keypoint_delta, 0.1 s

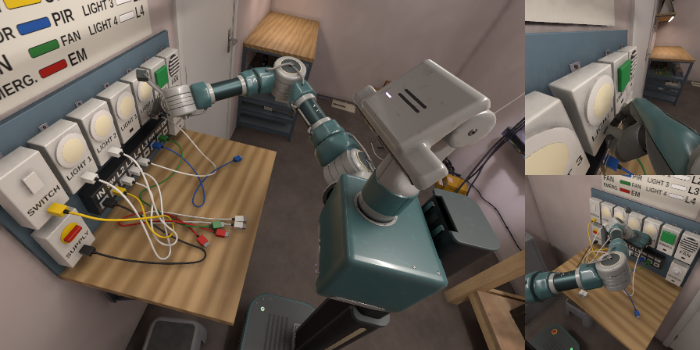R -293 486 711, -63 77 10, 6 -7 100, 3, tips 14 40 121, 14 72 126, 7 45 62, -10 43 56, -22 42 51. Base. Camera 738, 11 71 70, 99 -15 0

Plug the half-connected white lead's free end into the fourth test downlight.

R502501505500500501499500492t506526487i508456481m500500500r500500500l501499501 B500500502
